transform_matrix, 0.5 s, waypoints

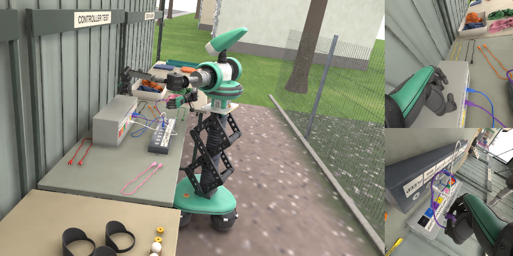R 310 212 970, 92 31 -25, -35 93 -11, 1, tips 13 35 105, 18 58 108, 7 45 64, -10 42 57, -21 41 52. L 484 413 1041, -16 -26 -95, -87 50 1, 14, tips 17 -26 106, 17 -68 108, 6 -43 74, -10 -41 66, -21 -39 60. Base. Camera -731 2049 1646, 38 -85 -36, -88 -45 13
right matrix: -0.200 -0.350 0.915 0.310 -0.189 0.930 0.315 0.212 -0.962 -0.110 -0.252 0.970; gripper: 0.001; thumb: 0.013 0.035 0.105; index: 0.018 0.058 0.108; middle: 0.007 0.045 0.064; ring: -0.010 0.042 0.057; little: -0.021 0.041 0.052
left matrix: -0.476 -0.865 -0.158 0.484 -0.825 0.501 -0.261 0.413 0.305 0.006 -0.952 1.041; gripper: 0.014; thumb: 0.017 -0.026 0.106; index: 0.017 -0.068 0.108; middle: 0.006 -0.043 0.074; ring: -0.010 -0.041 0.066; little: -0.021 -0.039 0.060
base: 0.000 0.000 0.000

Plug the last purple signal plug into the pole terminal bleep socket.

right matrix: -0.222 -0.319 0.921 0.311 -0.139 0.946 0.294 0.212 -0.965 -0.063 -0.255 0.959; gripper: 0.000; thumb: 0.016 0.046 0.099; index: 0.021 0.045 0.100; middle: 0.007 0.045 0.063; ring: -0.010 0.043 0.056; little: -0.021 0.042 0.051
left matrix: -0.475 -0.866 -0.158 0.484 -0.825 0.501 -0.261 0.412 0.305 0.006 -0.952 1.040; gripper: 0.015
